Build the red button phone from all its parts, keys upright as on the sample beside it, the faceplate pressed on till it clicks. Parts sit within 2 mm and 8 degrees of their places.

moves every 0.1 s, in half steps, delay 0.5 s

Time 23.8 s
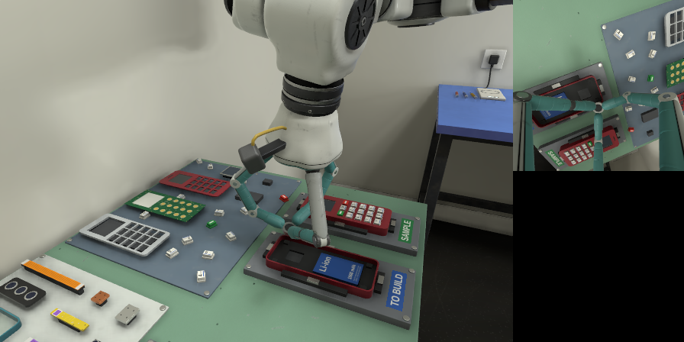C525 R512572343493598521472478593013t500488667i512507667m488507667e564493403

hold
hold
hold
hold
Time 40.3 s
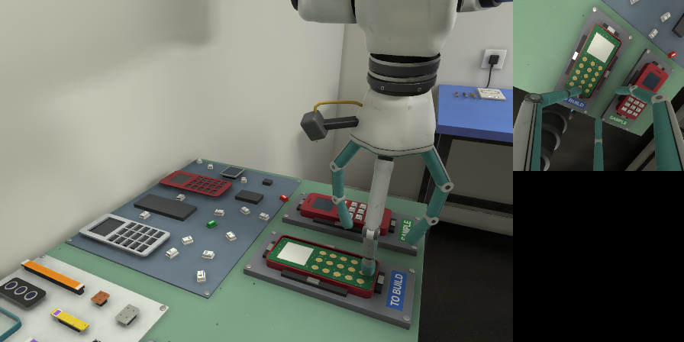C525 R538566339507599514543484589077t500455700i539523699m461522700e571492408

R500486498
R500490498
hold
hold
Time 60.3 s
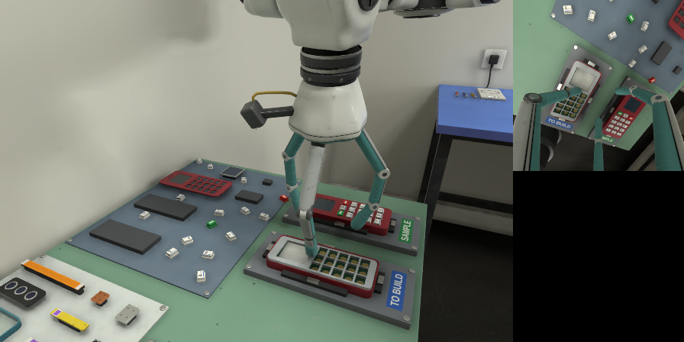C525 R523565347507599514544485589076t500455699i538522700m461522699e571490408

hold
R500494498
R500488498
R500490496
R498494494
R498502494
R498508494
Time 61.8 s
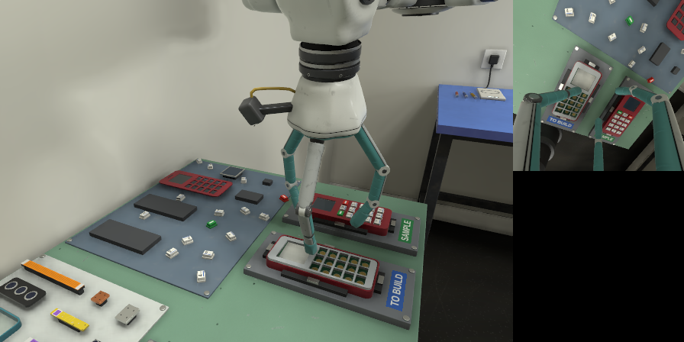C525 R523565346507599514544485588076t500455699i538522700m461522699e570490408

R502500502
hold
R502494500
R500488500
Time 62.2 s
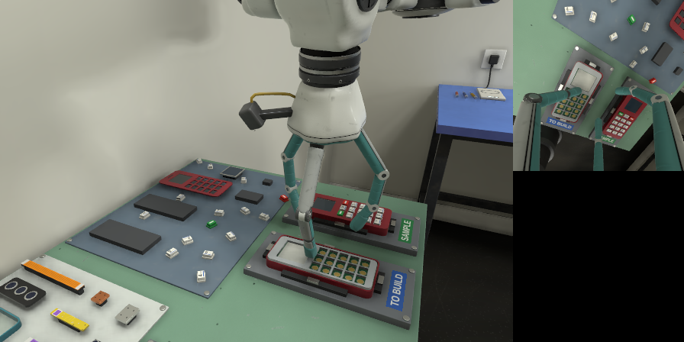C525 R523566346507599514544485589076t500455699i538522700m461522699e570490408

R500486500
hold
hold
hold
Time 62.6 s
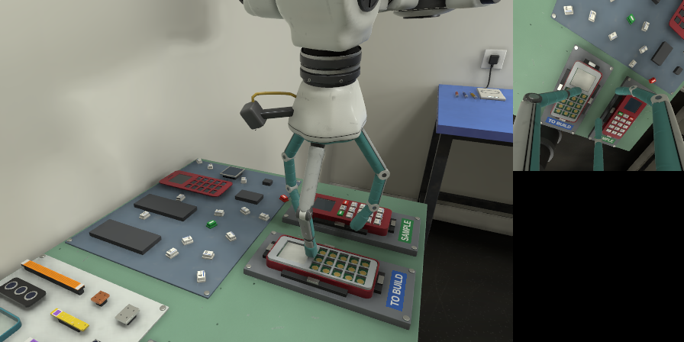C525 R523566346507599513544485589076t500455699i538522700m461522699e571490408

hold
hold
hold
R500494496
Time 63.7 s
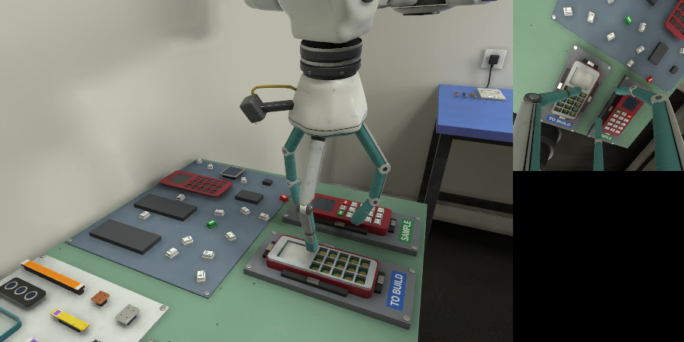C525 R523564347507599514544484588072t500457699i536521698m463521698e570489408

R473542469t500503495i497499496m503498496
R485532483502500500500t500500495i500500495m500500495
R494524492t500500499i499500499m500500499
R498518494t500501499i498499498m501499498
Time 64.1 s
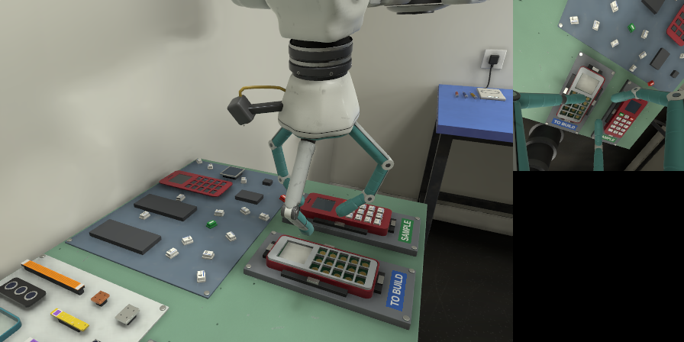C525 R518565342508598516544482588050t500468679i527515679m473516679e562490401

R498512496t500500499i501500500m499500500
R500508498t500503497i498499497m503499497
R502502502t500502498i499499498m502499498
R504500504t500499498i502501498m498501497
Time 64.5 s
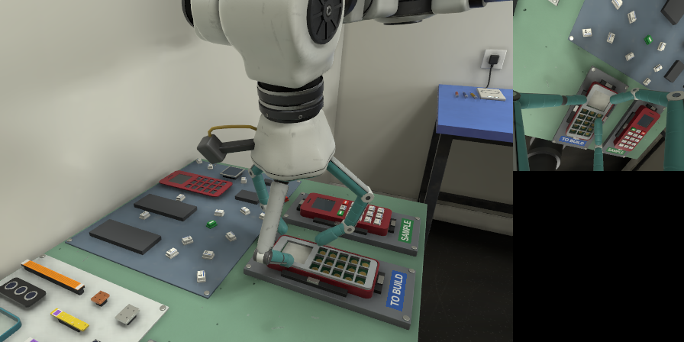C525 R514572338509598518544480588045t500470670i525514670m475514671e558493397

R506500508t500497499
R506498508
hold
hold
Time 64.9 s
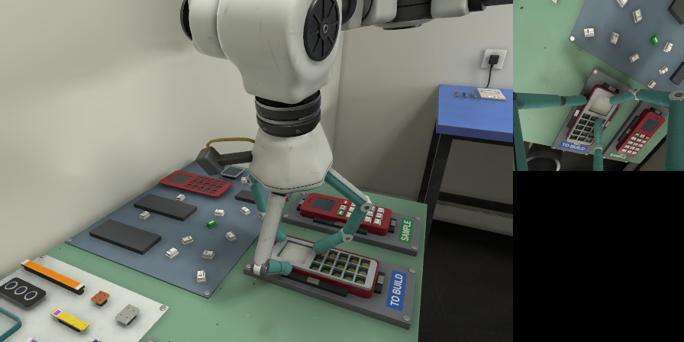C525 R514574337509598518544480588043t500472669i524514669m476514670e558494396

R500492500
R500486498
R500486498
hold
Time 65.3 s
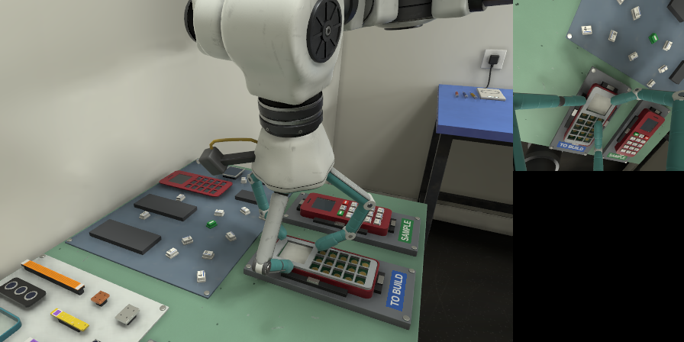C525 R514574339509598518544480588048t500470668i526515668m474515668e559494398

hold
hold
hold
hold
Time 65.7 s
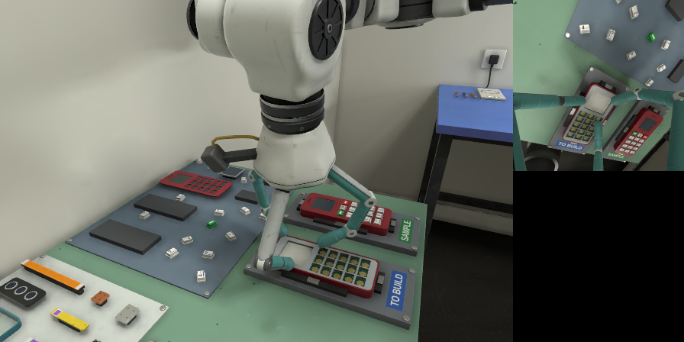C525 R515573339509598518544480588048t500469668i526515668m473515668e559493398

hold
R500490498
R500482498502502500500
R496476506502510502500
R493476518502524506500
R484480545503554512500e527502527
R475484569503586518500
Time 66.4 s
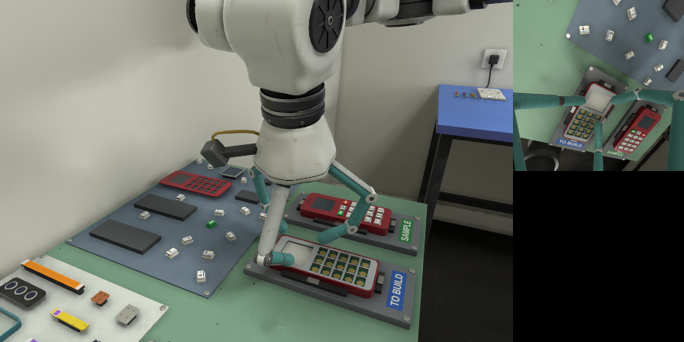C525 R515572339509598518544480588048t500469668i526515668m473515668e559493398

R470488588503610522500
R467492596501622522500
R467496598501626522500
R465500598501628522500
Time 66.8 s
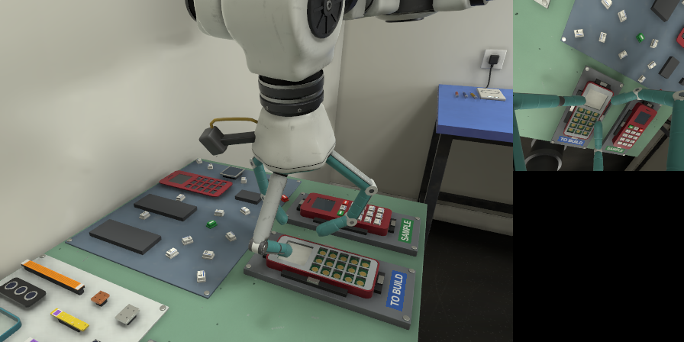C525 R514569342509598518553480582048t500469668i526515668m473515668e561491399

R465500598503628520500
R467502598503628518500
R467504598501628518500
R467506600501630516500
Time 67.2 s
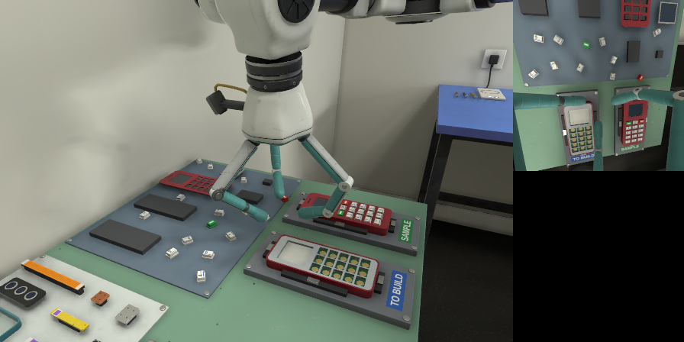C525 R509568355507599514592488537048t500469668i526515668m473515668e568493406

R465506600499630516500
R465506600499630514500
R467510598499630512500
R467512598499630512500
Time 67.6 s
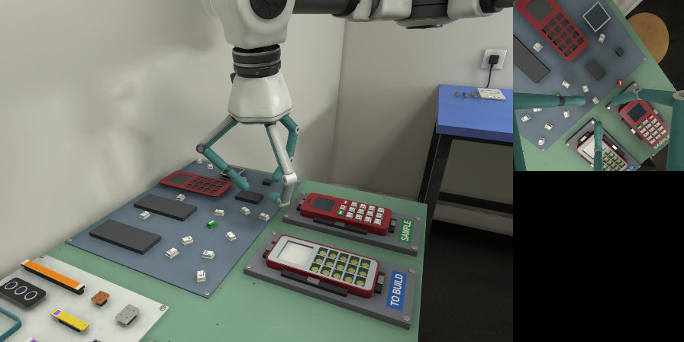C525 R503569372505599509592499462048t500469668i526515668m473515668e575495411

R467514598496630510500
R466516594496628508500
R472518583496616506500
R477520567496600504500
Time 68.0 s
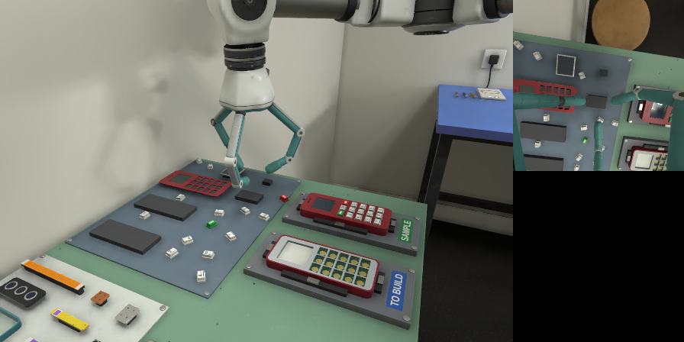C525 R498570386503600506554503416048t500469668i526515668m473515668e579498413

R484518547498572504500
R489516529500546504500
hold
hold
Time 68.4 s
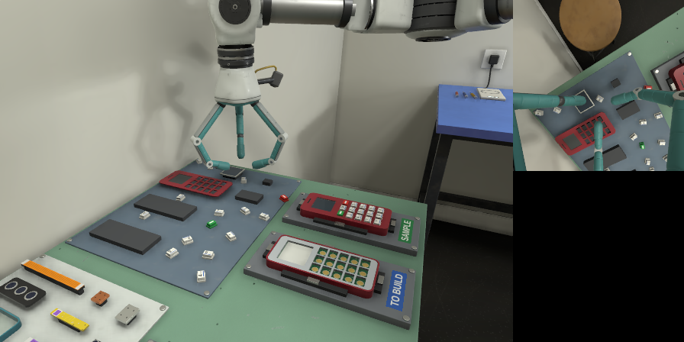C525 R493572401502600501488502401048t500469668i526515668m473515668e580500413

hold
hold
R500498498500500500500
hold
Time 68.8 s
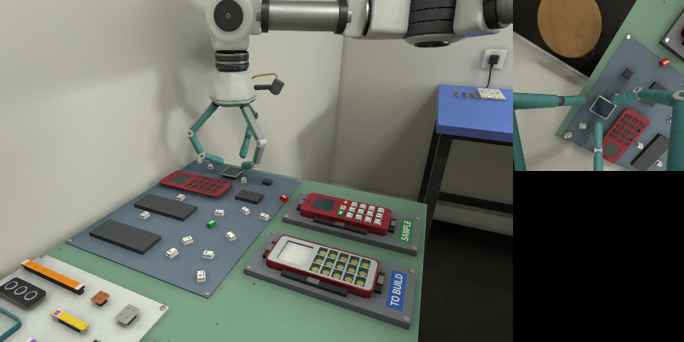C525 R491575407500600500457500410048t500469668i526515668m473515668e580502413

hold
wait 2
R502508498
R502516498
R502520500
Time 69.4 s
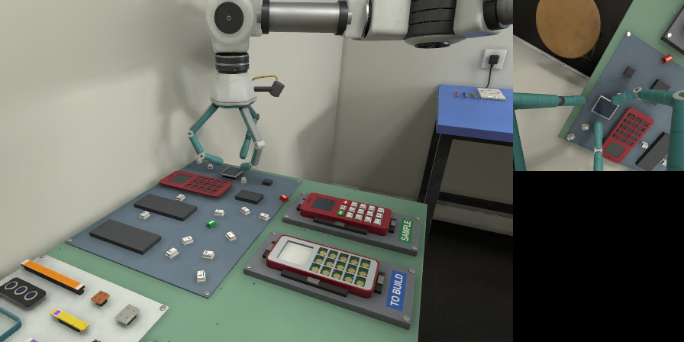C525 R491576408500600500456500410048t500469668i526515668m473515668e580502413

R500516500t500503500i498499500m503499500
R500508498t500505500i496498500m505498500
R500502496t500505500i495497500
Rt500501500i499500500m501499500
R500498496t500503498i496498498m503498498
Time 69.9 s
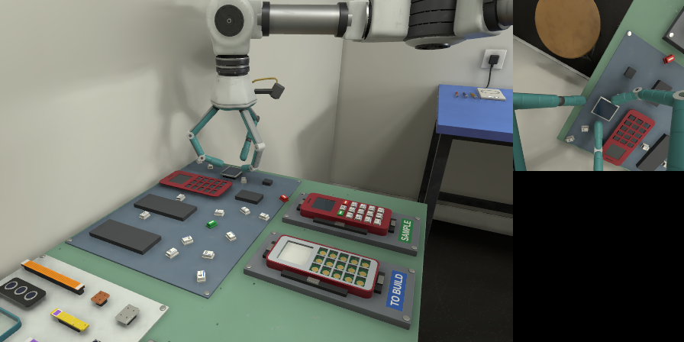C525 R491578408500600500456500410048t500469668i526515668m473515668e580503413

Rt500503498m504498498
Ri496498498m505498498
Rt500502500
Rt500501500
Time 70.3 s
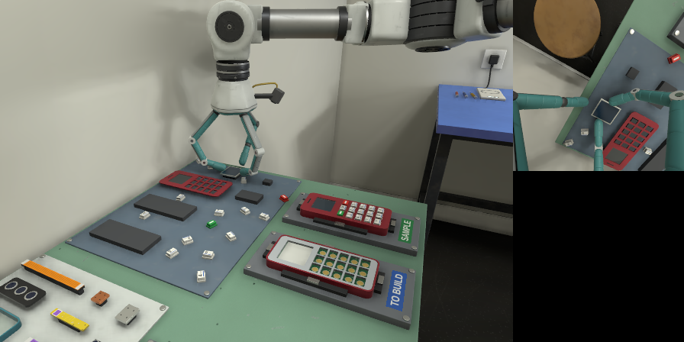C525 R491579408500600500456500410039t500475668i523513668m477513668e580504412

hold
hold
hold
R500490498
R502484494
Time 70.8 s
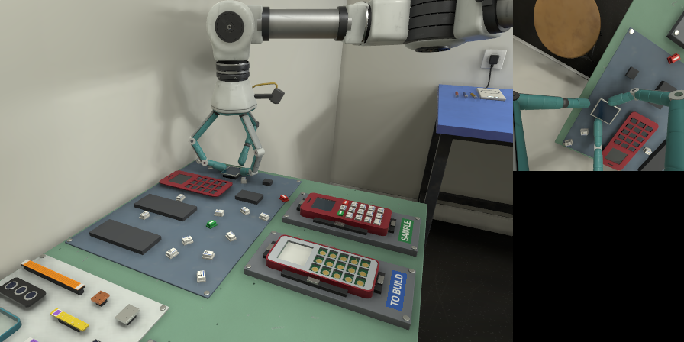C525 R491579408500600500456500410036t500478666i523512667m478512667e580504412

R507476480
R514470459498500500500
R528468419496500504500
R542468380492500506500
R555472349490500508500
R560474335490500508500
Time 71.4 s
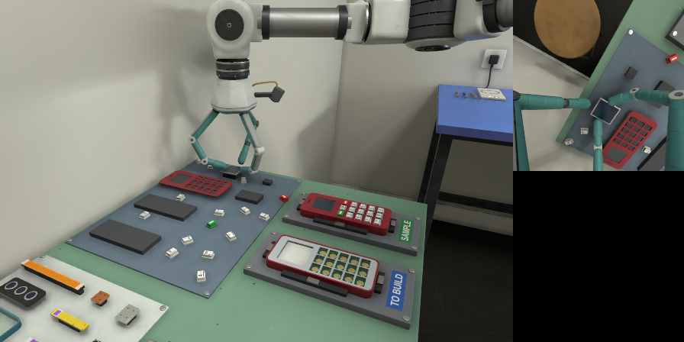C525 R491577406500600500456500410036t500478666i523512667m478512667e580503413

R562480331488500509500
R564486329488500507500
R564492329488500507500
R562498333488500507500
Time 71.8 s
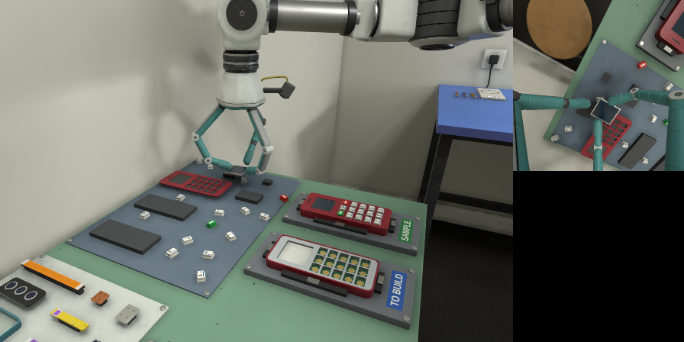C525 R496573392497600498456496410036t500478666i523512667m478512667e585504415

R555504349490500506500
R546508374490500506500
R534512408
R521514441
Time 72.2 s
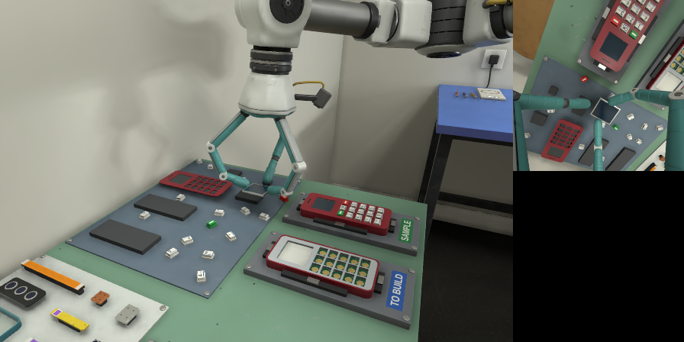C525 R505570366492599493456490411036t500478666i523512667m478512667e587508415

R512512467
hold
R502502492
hold
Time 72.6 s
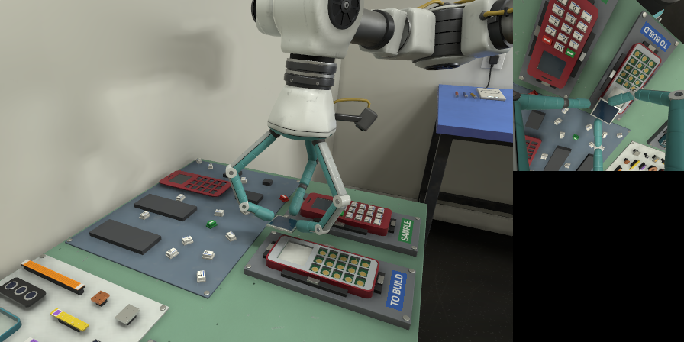C525 R512572345488599488457484411035t500478666i523512667m478512667e585513413

hold
hold
hold
hold
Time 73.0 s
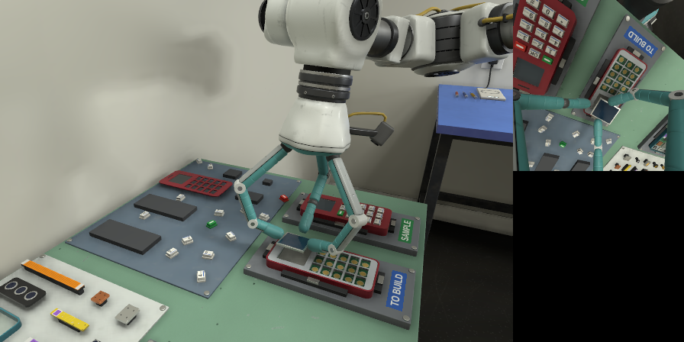C525 R514573341488598487457483411035t500478666i523512667m478512667e585515412

hold
R500506498506500502500
R500512498510500502500
R500516498
R500514498
R502510500
R504504500502500500500
hold
R504500500
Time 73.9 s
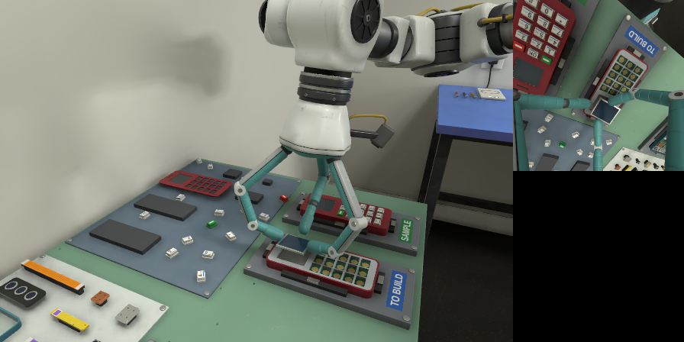C525 R514574341487599490457485411035t500478666i523512667m478512667e584514411

hold
Rm504499499
R502498498t500498500i498500499m502500499
Rt500494501i501502500m499502500
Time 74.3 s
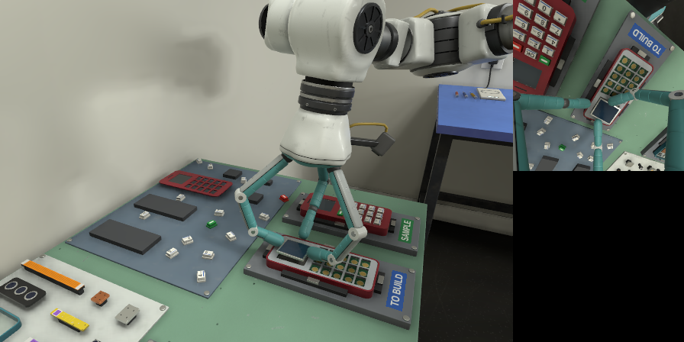C525 R514576341487599491457487411035t500478666i523512667m478512667e584515411

Rt500492502i503503501m496503501
Ri504503501
hold
Rt500499500i502502501m499501500
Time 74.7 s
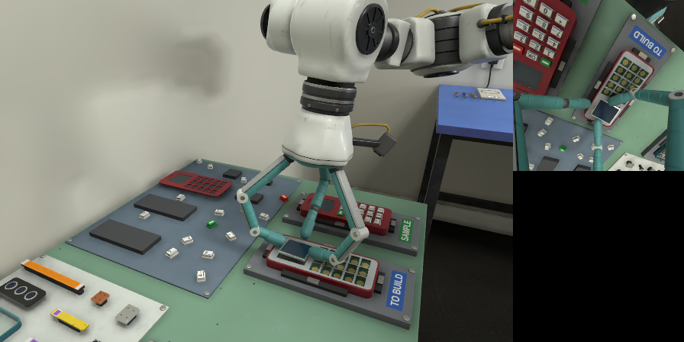C525 R514576341487599492457487411036t500478666i523512667m478512667e584515411

hold
hold
hold
hold
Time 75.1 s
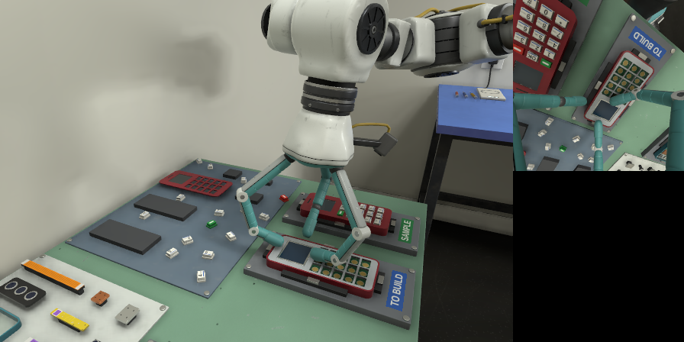C525 R515576341487599492457487411048t500470668i526515667m474515668e584515411

Ri501501501
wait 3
R500492496
R498486496t500503500i499499500m502499500
R486478497502492500500t500508500i493495500m507496500
R468474500504478500500t500512500i490494500m510494500
R432474501510446500500t500505500i491495500m505497500
R398478503514416497500t500505500m505497500
R372484502518392497500t500503498i498499498m503498498
R358492503518380495500t500505498i497498498m505497498
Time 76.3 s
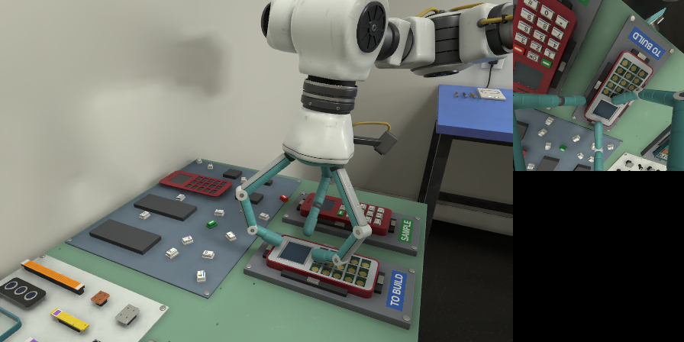C525 R515575341487599492457487411046t500471668i526515668m475515668e583514411

R356500503516376495500t500501500i499500500m501500500
R358508505514376495500i500500501
R374516504512386495500
R396520503510402496500
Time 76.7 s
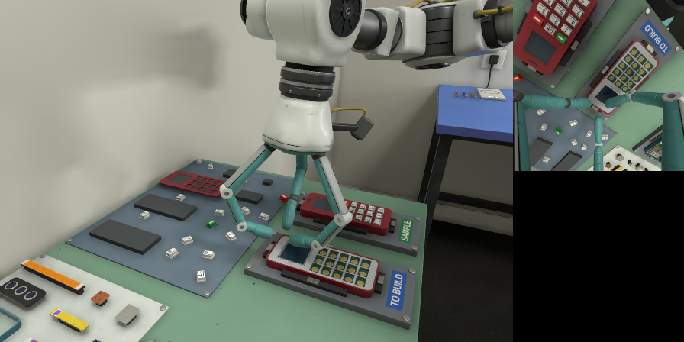C525 R502571342491599494491493401023t500482667i515509667m484509668e573508406

R428522501506428498500
R454520500504454500500
hold
R492508498
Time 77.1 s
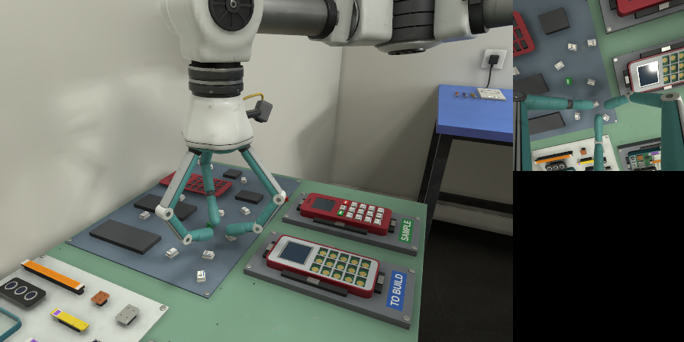C525 R480572343498600497553499415021t500483667i514509667m485509667e557502393

hold
hold
hold
hold
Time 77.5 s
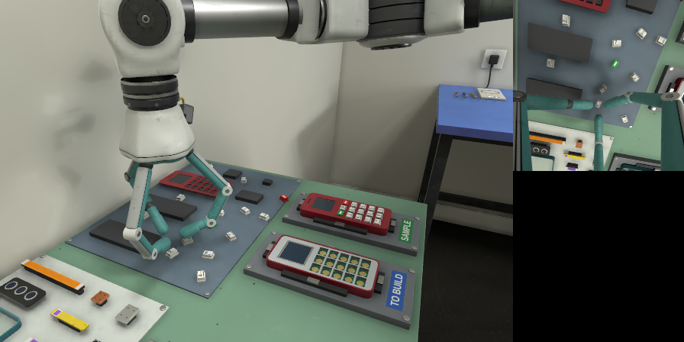C525 R471575344500600500576499436021t500483667i515509667m485509667e550500385

hold
hold
hold
R500510500
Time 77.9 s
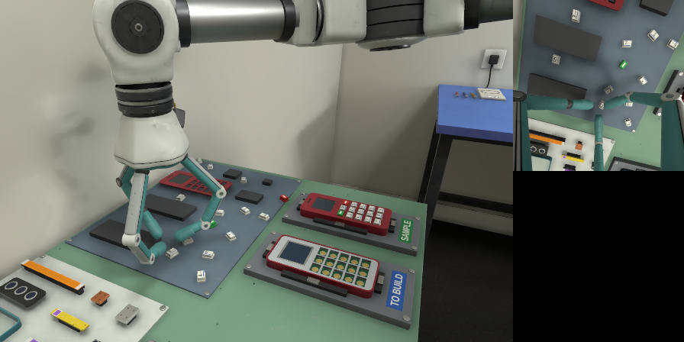C525 R471576344500600500578500437021t500483667i515509667m485509667e550501385

R500518502
R500522502
R500516500t500502500i498499500m502498500
R502508498t500505500i496497500m504497500
hold
R504500496t500504500i496498500m504498500
Rt500501499i498499499m502499499
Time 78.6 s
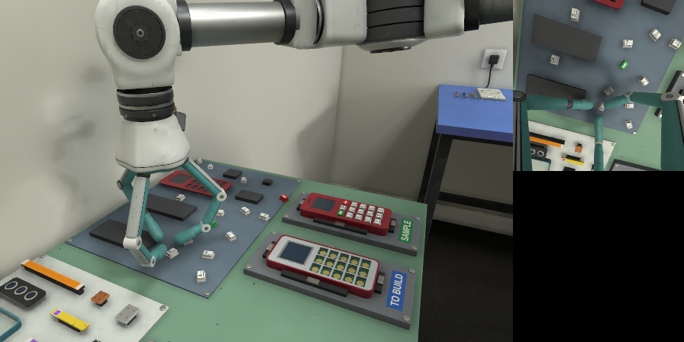C525 R471578344500600500578500437021t500483667i515509667m485509667e550502385

hold
hold
hold
R500492498
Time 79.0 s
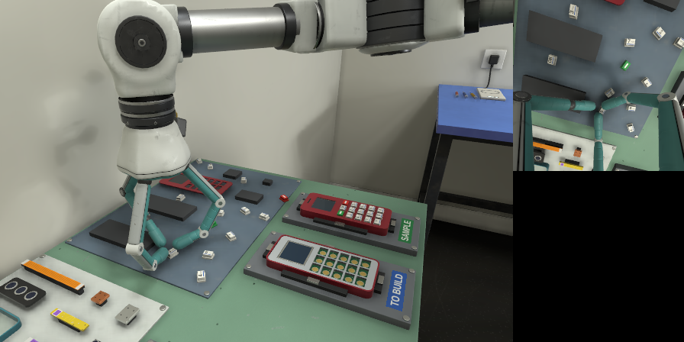C525 R471579344500600500578500437012t500489667i511506668m488506668e551502385

R502484498
R514476497
R534470494498498502500
R572466489496492506500
R607464483495488512500
R635466480495484514500
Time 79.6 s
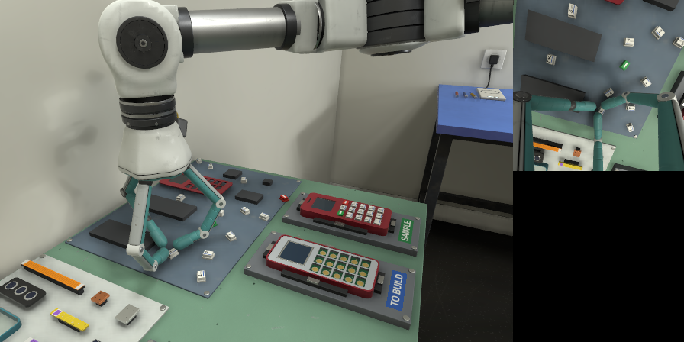C525 R471579344500600500578500437012t500489666i511505667m488506667e551502385

R649470477495484516500
R653476477493484516500
R655482477493484516500
R655488477493484514500
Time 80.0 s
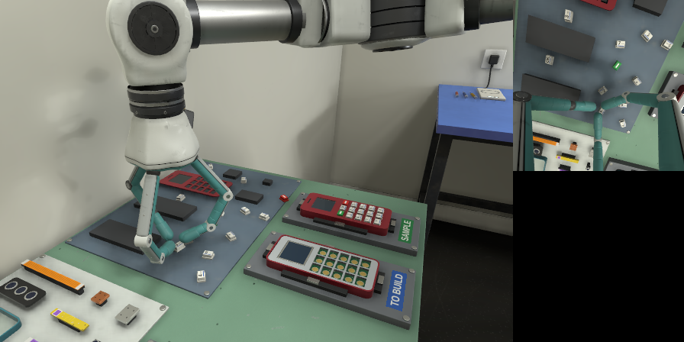C525 R477575343498600499579501439012t500489666i511505667m488506667e556501392

R653494475495482514500
R637500475497484512500
R615506479497486512500
R579510484
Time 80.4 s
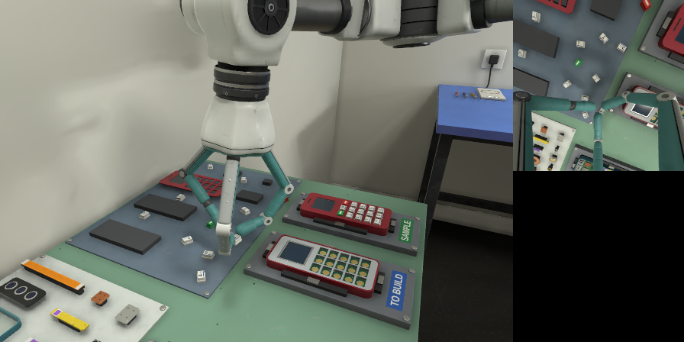C525 R498571340488599496583508445012t500489666i511505667m488506667e572502407

R552514490498494504500
R526512493
hold
hold
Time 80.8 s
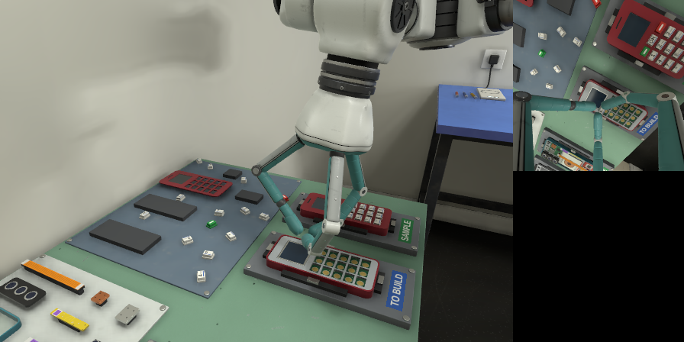C525 R520570336480598492587514453012t500489666i511505667m488506667e586504416

hold
hold
hold
hold
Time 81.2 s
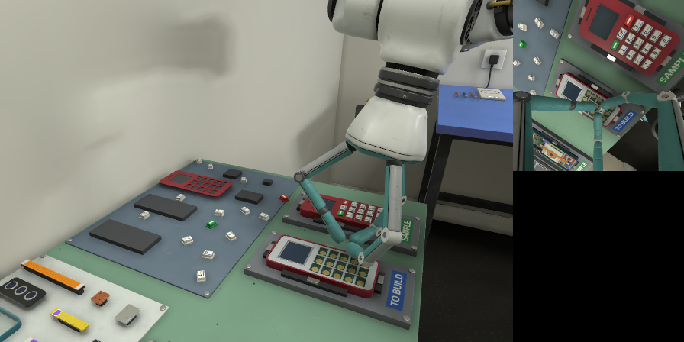C525 R529572335477597490588516455012t500489666i511505667m488506667e591506417

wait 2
R498506498500502500500
R498512498500504500500
R498516498
R498512498
R500508498
R504504498
R506502498502500498500
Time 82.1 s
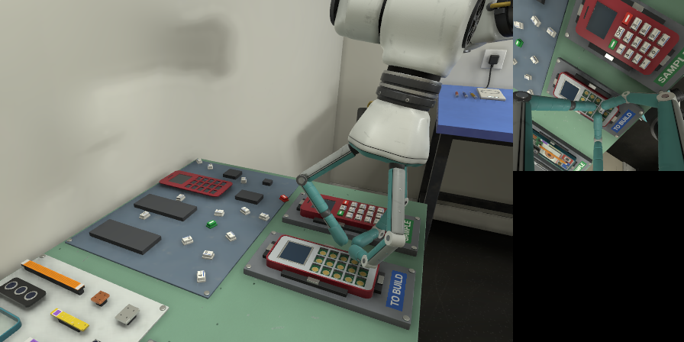C525 R529572335478597490588516455012t500489666i511505667m488506667e591507417

R506500498504500498500
R504500498508500496500
R502500498510502496500
R500500498
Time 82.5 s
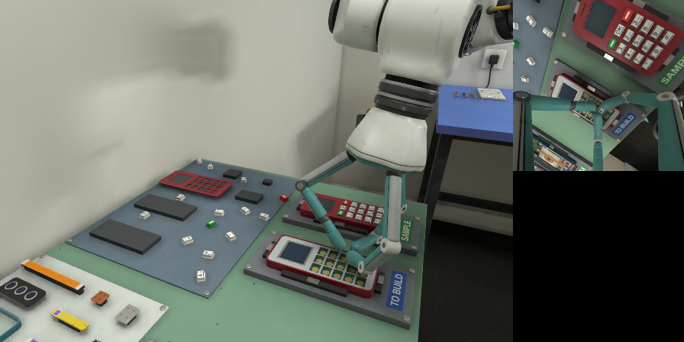C525 R528575335477597490587516454012t500489666i511505667m488506667e591508417

R500500498
Rt500498501i500501500m501501500
Rt500496501i502502500m499502500
Rt500495501i503503500m497503500
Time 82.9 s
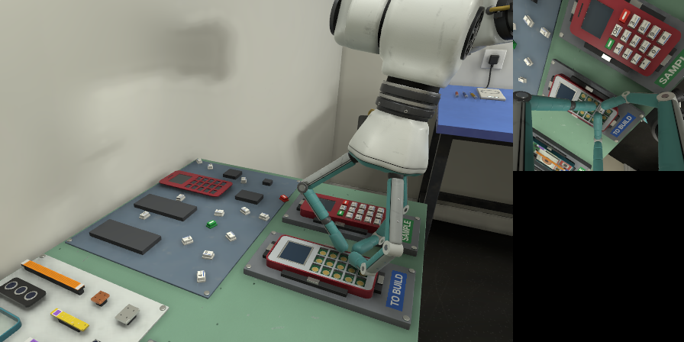C525 R529575335479597492588515454012t500489666i511505667m488506667e589507416

hold
hold
hold
hold
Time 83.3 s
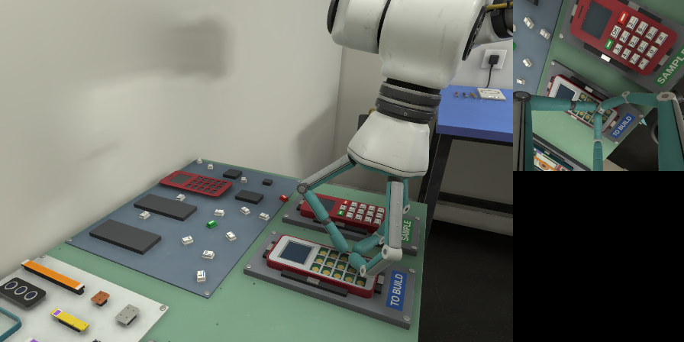C525 R529575335480598495587516454013t500487667i512506667m488506667e588507416

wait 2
R500492498
R498486498
R486478501500508498500
R468474502498522494500
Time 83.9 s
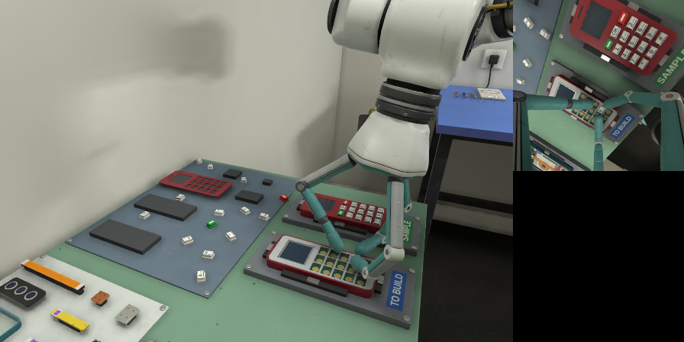C525 R529575335480598495587516454021t500483667i514508667m485508667e588507416

R430476509493552488500
R395480515489582484500
R367488518487606481500
R355496521489618480500
R353504521493622480500
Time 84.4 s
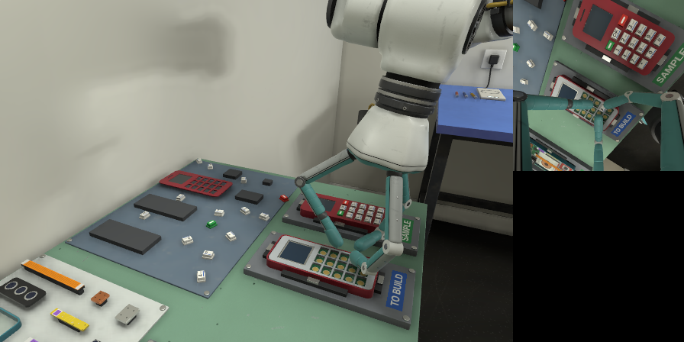C525 R528573336480598495586515451021t500483667i514508667m485509667e586506415

R355510523495620480500
R371518520499610484500
R395522517499596486500
R426524512502570492500
